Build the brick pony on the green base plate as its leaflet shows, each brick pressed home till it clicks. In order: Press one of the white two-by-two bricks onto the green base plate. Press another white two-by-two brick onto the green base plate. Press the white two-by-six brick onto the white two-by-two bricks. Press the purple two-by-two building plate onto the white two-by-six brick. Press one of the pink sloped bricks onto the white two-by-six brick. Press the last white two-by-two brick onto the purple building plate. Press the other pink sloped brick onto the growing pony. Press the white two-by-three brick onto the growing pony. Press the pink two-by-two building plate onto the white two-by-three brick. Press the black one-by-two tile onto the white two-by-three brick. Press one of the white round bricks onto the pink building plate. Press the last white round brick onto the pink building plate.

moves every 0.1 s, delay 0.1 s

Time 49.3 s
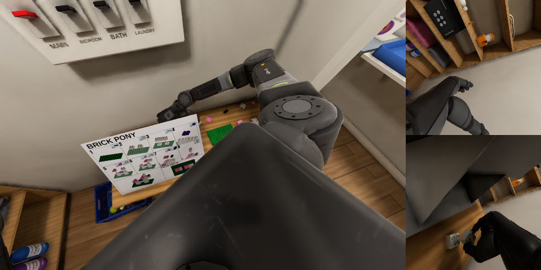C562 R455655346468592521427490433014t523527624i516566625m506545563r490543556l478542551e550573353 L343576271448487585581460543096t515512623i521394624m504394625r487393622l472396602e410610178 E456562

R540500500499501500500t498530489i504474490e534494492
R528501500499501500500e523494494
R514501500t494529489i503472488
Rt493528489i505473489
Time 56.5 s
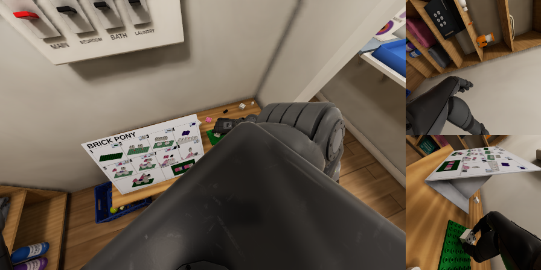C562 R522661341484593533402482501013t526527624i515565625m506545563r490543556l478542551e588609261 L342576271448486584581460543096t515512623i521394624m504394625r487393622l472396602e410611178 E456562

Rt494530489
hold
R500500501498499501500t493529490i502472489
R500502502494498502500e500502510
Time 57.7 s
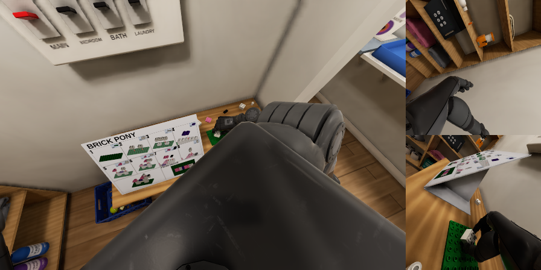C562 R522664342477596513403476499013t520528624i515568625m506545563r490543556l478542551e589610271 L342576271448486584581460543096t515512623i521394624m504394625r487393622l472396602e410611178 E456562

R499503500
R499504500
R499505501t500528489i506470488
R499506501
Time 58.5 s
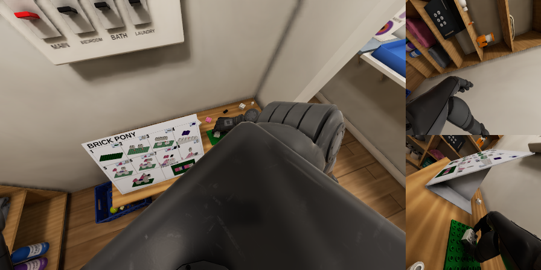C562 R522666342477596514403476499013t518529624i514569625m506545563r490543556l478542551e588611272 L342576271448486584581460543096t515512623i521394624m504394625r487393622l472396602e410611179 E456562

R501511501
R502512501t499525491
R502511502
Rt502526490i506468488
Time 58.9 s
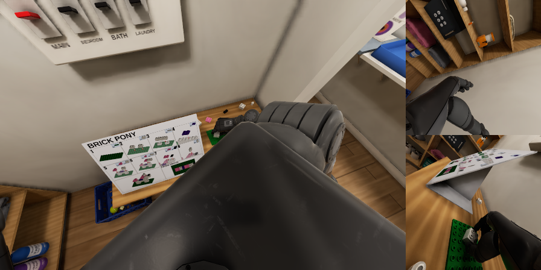C562 R522667342476596514403476499012t517531623i514571625m506545563r490543556l478542551e588611272 L342576271448486584581460543096t515512623i521394624m504394625r487393622l472396602e410611179 E456562

R502510502
hold
hold
R501510501
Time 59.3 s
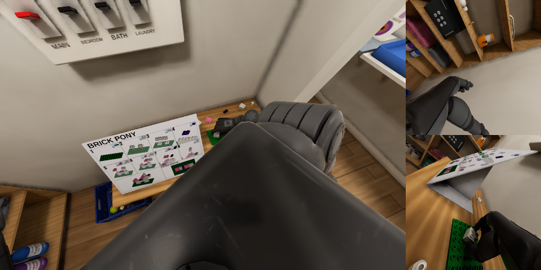C562 R522667342477596514403476499011t517532622i514572625m506545563r490543556l478542551e588611272 L342576271448486584581460543096t515512623i521394624m504394625r487393622l472396602e410611179 E456562

R501511501
R502512501
R502513501
hold
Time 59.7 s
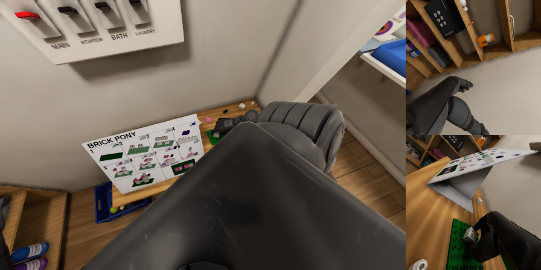C562 R523667342477596514403476499011t517534622i514573625m506545563r490543556l478542551e588611272 L342576271448486584581460543096t515512623i521394624m504394625r487393622l472396602e410611179 E456562

hold
R501508501
R501505501
R501502501
R501498501
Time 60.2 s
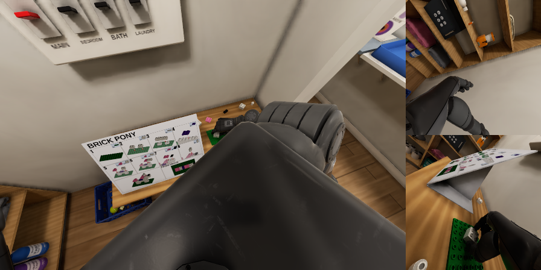C562 R523667342477596514403477499011t517533622i514573625m506545563r490543556l478542551e588611271 L342576271448486584581460543096t515512623i521394624m504394625r487393622l472396602e410611179 E456562

R501496501
R500494501
R498495501500498500500t502528489i505469490
R497497500500497500500
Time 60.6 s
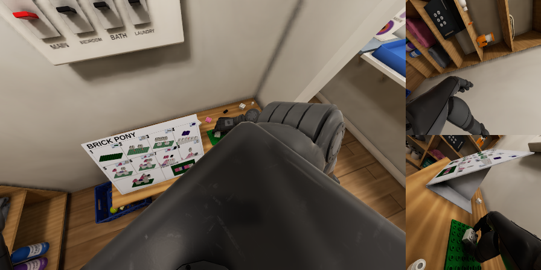C562 R523665342477596513403477499013t517530623i515570625m506545563r490543556l478542551e589610271 L342576271448486584581460543096t515512623i521394624m504394625r487393622l472396602e410611178 E456562

hold
R498500500499499500500
R499501501
R499502501
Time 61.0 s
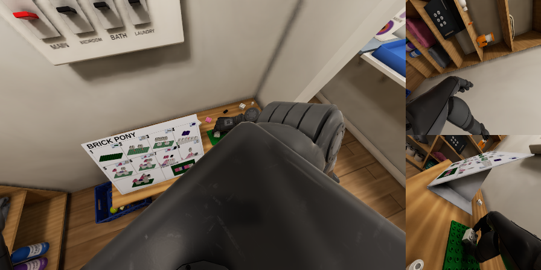C562 R522665341476596512403477497013t517530624i515570626m506545563r490543556l478542551e589610272 L342576271448486584581460543096t515512623i521394624m504394625r487393622l472396602e410611178 E456562

R499503501
R499504500
R500504500t502530488
R500505500
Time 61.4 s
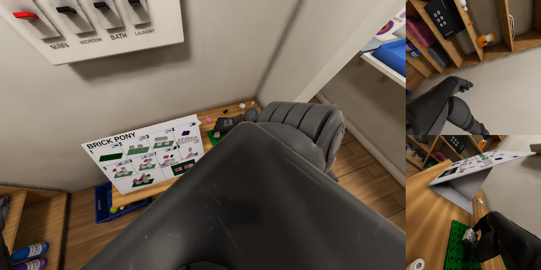C562 R522666342476596512403477496013t517530623i515570626m506545563r490543556l478542551e589611272 L342576271448486584581460543096t515512623i521394624m504394625r487393622l472396602e410611178 E456562

R500506501500500500500
R501508501t503527489
R501509501
R501510500
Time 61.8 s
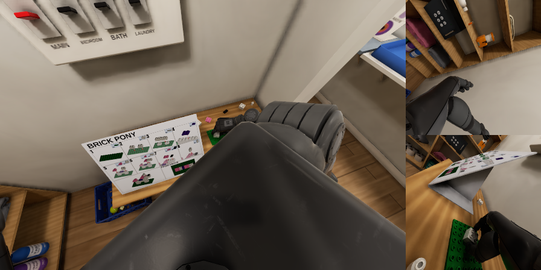C562 R522667342476596513403476496012t517532623i515572626m506545563r490543556l478542551e588611273 L342576271448486584581460543096t515512623i521394624m504394625r487393622l472396602e410611179 E456562

hold
Rt502524490i506466487
hold
hold
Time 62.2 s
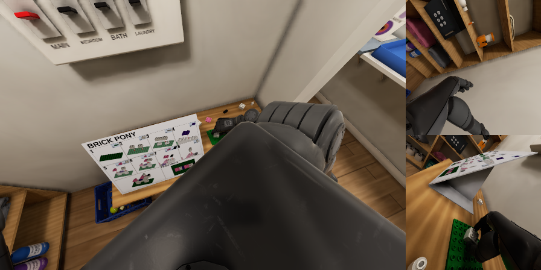C562 R522667342476596513403476496011t516532622i514572626m506545563r490543556l478542551e588611273 L342576271448486584581460543096t515512623i521394624m504394625r487393622l472396602e410611179 E456562

Rt501513496i503482496
R501506501t500501500i500500501
R500504500t500499500i500501500
R500502500t500498501i500501500
R499501500t500496501i500500499
R500500500t500496501i500501500
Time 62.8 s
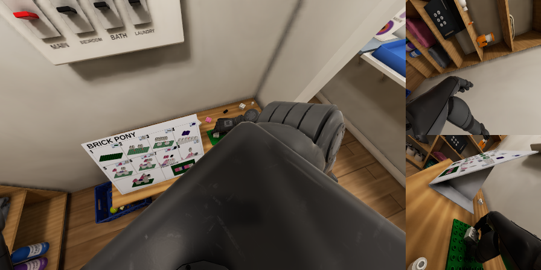C562 R522667341476596512403476497013t516532622i513577626m506545563r490543556l478542551e588611272 L342576271448486584581460543096t515512623i521394624m504394625r487393622l472396602e410611178 E456562

R500499500t500487501i501503499m500499504r500498504l500500502
R500498500t499484502m500499506l500499503
R500492501t499482502i501500499m500501507r500498507l501497504
R500486501t499485502i501498500m500500506r500500504l501498505
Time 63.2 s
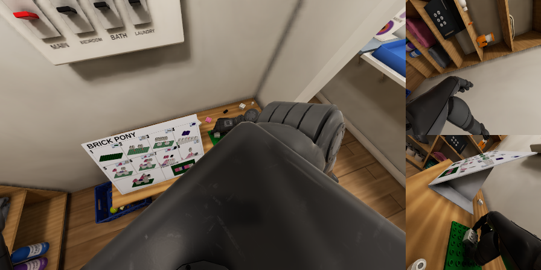C562 R522667341476596512403476496024t515522623i514579625m506544567r490542559l478541553e589611272 L342576271448486584581460543096t515512623i521394624m504394625r487393622l472396602e410611178 E456562

R499484500500500499500t500494501i501497500m500500505r500500504l500500503
R498487498500500498500t500505500m500499504r500499504l500500504
R498492499500500498500i500496500
R498497500500500498500i500496500
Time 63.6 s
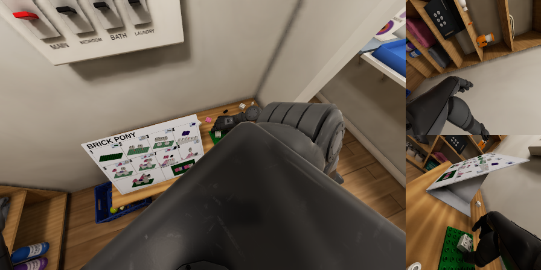C562 R522661341478597512403478497032t515513625i515576625m506544573r490541564l478540557e591609272 L342576271448486584581460543096t515512623i521394624m504394625r487393622l472396602e410611178 E456562

R499500501500500498500t500505500i500496500m500500501
R499500501500500497500t500504500i500496500
R499500501t500504500i500496500
R499500500500500498500t500504500i500496500
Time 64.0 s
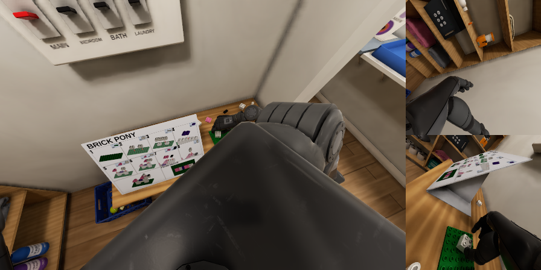C562 R522661341482597512402482497022t515521624i515571625m506543574r490540566l479539559e591608273 L342576271448486584581460543096t515512623i521394624m504394625r487393622l472396602e410611178 E456562

R499501500t500504500i500496500
Rt500504500i500496500
Rt500504500i500496500
R499500501t500504500i500496500
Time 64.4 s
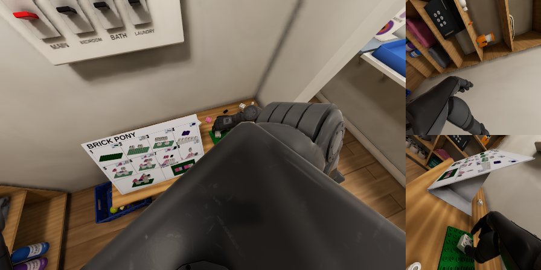C562 R522661341483598513402483496015t515525624i516567625m506543574r490540566l479539559e591608273 L342576271448486584581460543096t515512623i521394624m504394625r487393622l472396602e410611178 E456562

Rt500505500i500496500
R499501501t500505500i500496500
R499502501t500504500i500496500
R499504500t500505500i500496500
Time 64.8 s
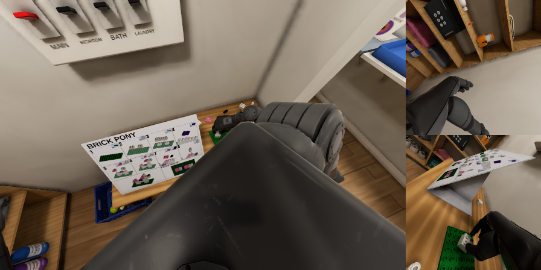C562 R522662341483598513402483497007t515531624i516562625m506543574r490540566l479539559e591608273 L342576271448486584581460543096t515512623i521394624m504394625r487393622l472396602e410611178 E456562

R500505500t499500500i500495500
R500506500t500503499i500497499
R500508500t501505498i501495498m500500498r500500498l500500499
R500509500m500500497l500500498
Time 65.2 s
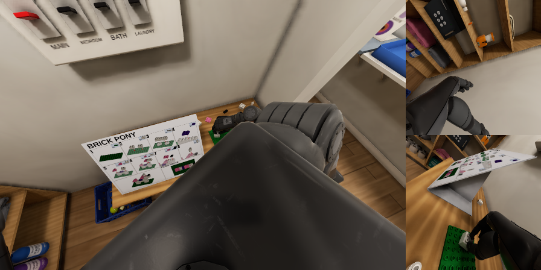C562 R522662341483598513402483497002t514534624i516558625m506544574r490540566l479539559e591609273 L342576271448486584581460543096t515512623i521394624m504394625r487393622l472396602e410611179 E456562

R500511500r500500497
R500512500m500500498r500501498
R500512500l501501499
Rm500500499
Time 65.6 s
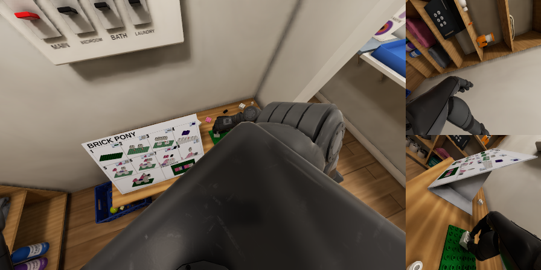C562 R522663342482597514402483497002t514535623i516559625m506544571r490541563l478539557e591609274 L342576271448486584581460543096t515512623i521394624m504394625r487393622l472396602e410611179 E456562

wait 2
R499512500499500496500
R498512500499500492500
R499512500499500492500
R500512500499500493500
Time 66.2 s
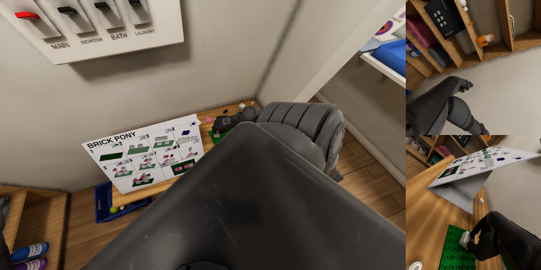C562 R522663342487598514401488497002t514534623i516558625m507544571r490541563l479540557e591609275 L342576271448486584581460543096t515512623i521394624m504394625r487393622l472396602e410611180 E456562

hold
hold
hold
R503512499499500500500
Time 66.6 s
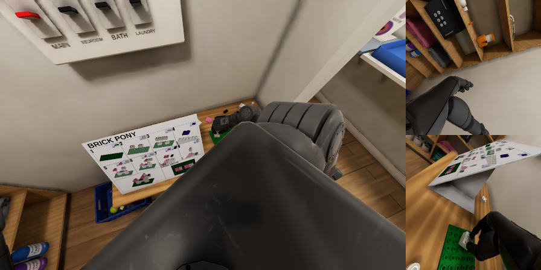C562 R522663342492599514400493497003t515533624i516557624m507544571r490541563l479540557e591609276 L342576271448486584581460543096t515512623i521394624m504394625r487393622l472396602e410611179 E456562

R504512499499500501500
R504512499498499502500
hold
R503512499499500500500
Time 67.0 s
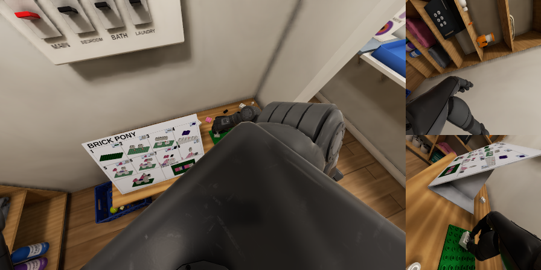C562 R522663342489598514401490497002t514534623i516558624m507544571r490541563l479540557e592608275 L342576271448486584581460543096t515512623i521394624m504394625r487393622l472396602e410611179 E456562

hold
hold
R502510499
R501508499
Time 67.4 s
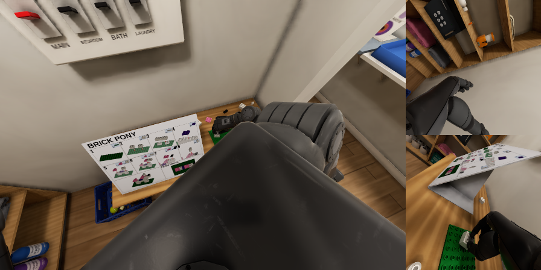C562 R522663341488598514401489497002t514534623i516558624m507544571r490541563l479540557e592608275 L342576271448486584581460543096t515512623i521394624m504394625r487393622l472396602e410611179 E456562

R501506499
R500503500
R500501500t501503500i500498500r500500501
R500499500t501499500i500502500m500500502r500500502l500500501e499502499
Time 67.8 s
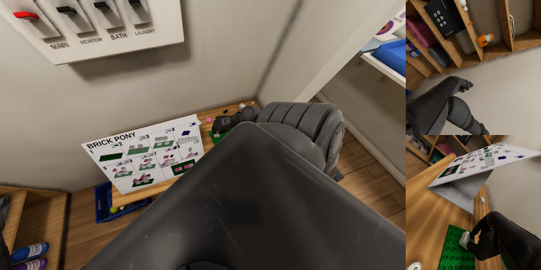C562 R522662341489598514401489497002t514534623i516558625m507544571r490541563l479540557e592608274 L342576271448486584581460543096t515512623i521394624m504394625r487393622l472396602e410611178 E456562

R500496500t500496501i499505501l500500502e499501499
R499493500t500495501i499506501m500500502r500500502
R499494499502500499500t500491501i499510501m500500502
R498497499505501497500t500487500i499513500r500499501l500499501
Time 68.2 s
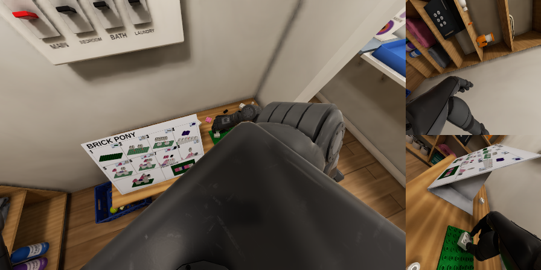C562 R522661341489598513401489497007t515531624i515562625m507544573r490541565l479540558e592608274 L342576271448486584581460543096t515512623i521394624m504394625r487393622l472396602e410610178 E456562

R497497499508502496500t500487500i500513500
R497496500510502496500
R498496500510502496500
R498497499510502496500
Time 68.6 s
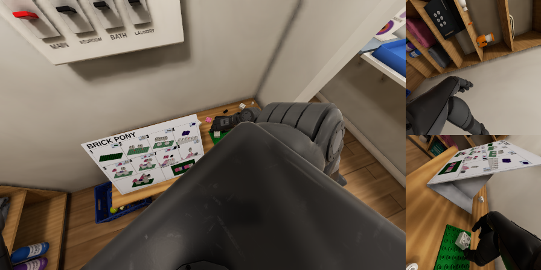C562 R521659341495597526400495498028t515517624i515577626m507544574r490540566l479539559e591608270 L342576271448486584581460543096t515512623i521394624m504394625r487393622l472396602e410611178 E456562

R498498499509501496500
R498498499507501497500
R499499501504501498500
hold
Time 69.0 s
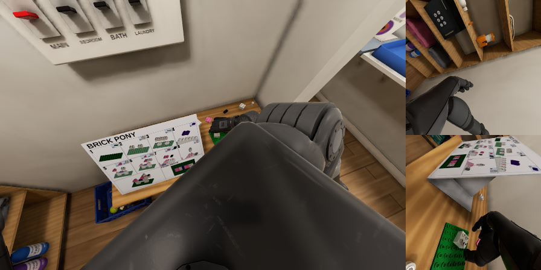C562 R521658341500593537400500500029t515517624i515577626m507544574r490540566l479539559e590608264 L342576271448486584581460543096t515512623i521394624m504394625r487393622l472396602e410611178 E456562

R499500501
hold
hold
R500505500500501500500
R499511500
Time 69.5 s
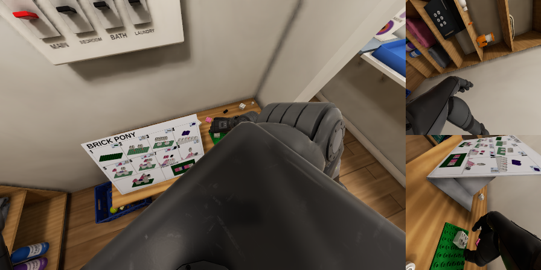C562 R521658341501593537400501501029t515517624i515577626m507544574r490540566l479539559e590609264 L342576271448486584581460543096t515512623i521394624m504394625r487393622l472396602e410611178 E456562

R499513500500501500500
R499512501
R499511501
R499509501t500504500i500496500
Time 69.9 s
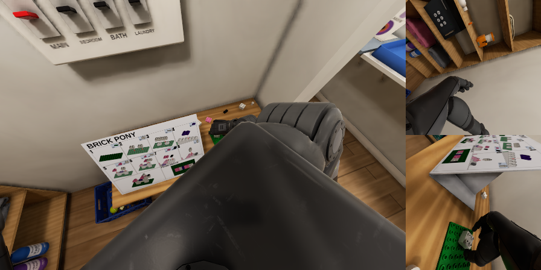C562 R521663341501593537400501502029t515517624i515577626m507544574r490540566l479539559e588609263 L342576271448486584581460543096t515512623i521394624m504394625r487393622l472396602e410611178 E456562

R500505500t500506500i500494500
Rt500506500i500494500e497501497
Rt500505500i500494500
R499500501t500504500i500494500
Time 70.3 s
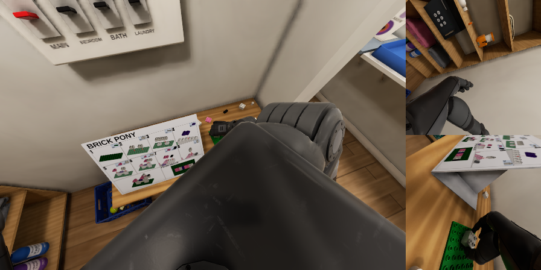C562 R521665340501593537400501502021t515522624i515572626m507544574r490540566l479539559e587610262 L342576271448486584581460543096t515512623i521394624m504394625r487393622l472396602e410611178 E456562

Rt500504500i500494500
Rt500501500
Rt501508498i501491497m500500499l500500499
Rt502518495i503482494m500500497r500500497l500500497
Rt503525492i504476491l501500497
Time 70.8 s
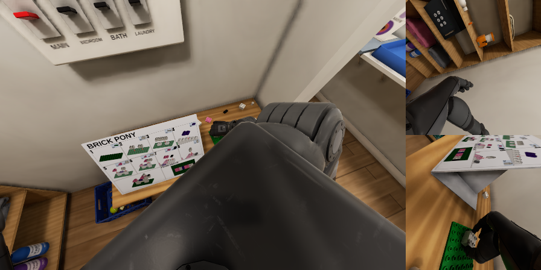C562 R521666341501593537400500502017t515524625i515567626m507544574r490540566l479539559e587610262 L342576271448486584581460543096t515512623i521394624m504394625r487393622l472396602e410611178 E456562

Ri503478492m500500497r500500497
Rt502524492i503477492m500500497r500500497l501501498
Rm500500497l501501498
Rm500500497r500500497l500500498
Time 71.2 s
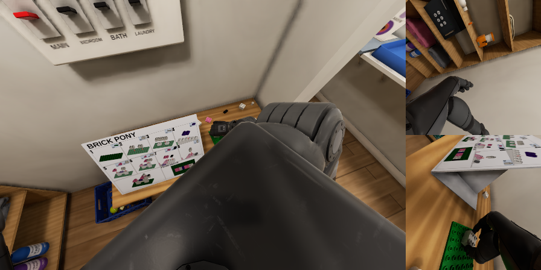C562 R521666341501593537400500502015t515526624i515566625m507544570r491540562l479539556e587610262 L342576271448486584581460543096t515512623i521394624m504394625r487393622l472396602e410611178 E456562

Rm500500497r500500497l500500498
hold
Rm500500497r499501498l500501498
hold
R500498501m500500497r499501498l500501498
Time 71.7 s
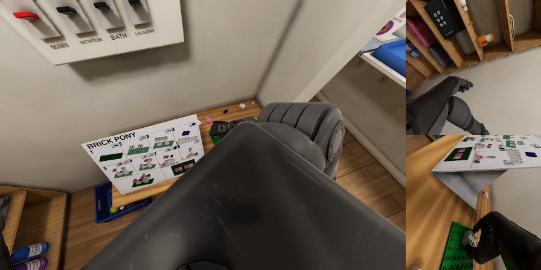C562 R521666341501593537400500502015t515526624i515566625m507544565r490540558l479540553e587610262 L342576271448486584581460543096t515512623i521394624m504394625r487393622l472396602e410611178 E456562

R500491501
R500484501
R501484500500496500500m500501499r500502499l500501499
R503490500500491500500
